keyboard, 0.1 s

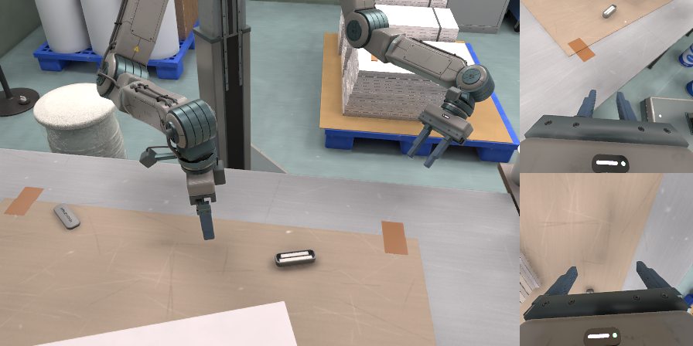R -101 653 640, 5 100 -2, -16 2 99, 110. L 386 679 848, -56 71 -44, -62 -1 78, 37. Camera 754, 1 65 76, 100 -1 0

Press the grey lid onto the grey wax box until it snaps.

R> a20 r1 w6 k1 q1 j4
